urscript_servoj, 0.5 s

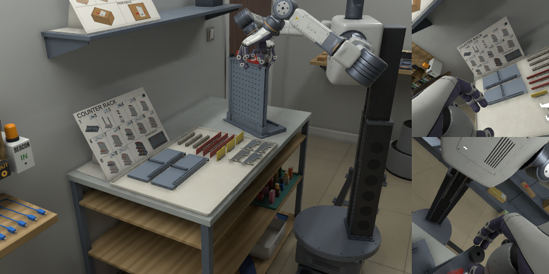R joints 92 11 -77 82 128 -103 -84, 419 33 370, 0 0 -100, -96 26 0, 30, tips 15 25 124, 23 69 125, 7 69 126, -10 40 66, -21 39 59. L joints 23 90 10 108 91 -86 15, 450 461 457, 0 0 -100, -100 7 0, 33, tips 15 -23 125, 24 -70 125, 6 -71 125, -10 -40 66, -21 -39 59. Torso joints 773. Base. Camera 364 1865 791, 17 -90 -40, -98 -18 -2
servoj([1.6020, 0.1834, -1.3382, 1.4333, 2.2331, -1.7963, -1.4626]) # right
rq_move(176) # right
set_thumb([0.015, 0.025, 0.124]) # right
set_index([0.023, 0.069, 0.125]) # right
set_middle([0.007, 0.069, 0.126]) # right
set_ring([-0.010, 0.040, 0.066]) # right
set_little([-0.021, 0.039, 0.059]) # right
servoj([0.4042, 1.5649, 0.1744, 1.8919, 1.5852, -1.4982, 0.2582]) # left
rq_move(169) # left
set_thumb([0.015, -0.023, 0.125]) # left
set_index([0.024, -0.070, 0.125]) # left
set_middle([0.006, -0.071, 0.125]) # left
set_ring([-0.010, -0.040, 0.066]) # left
set_little([-0.021, -0.039, 0.059]) # left
set_torso([0.773])
set_base([0.000, 0.000, 0.0000])

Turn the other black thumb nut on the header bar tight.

servoj([1.6021, 0.1886, -1.3367, 1.4410, 2.2294, -1.7835, -1.4490]) # right
rq_move(200) # right
set_thumb([0.015, 0.029, 0.125]) # right
set_index([0.023, 0.065, 0.126]) # right
set_middle([0.007, 0.063, 0.125]) # right
rq_move(167) # left
set_index([0.024, -0.070, 0.126]) # left
set_middle([0.006, -0.070, 0.126]) # left
set_little([-0.021, -0.039, 0.060]) # left
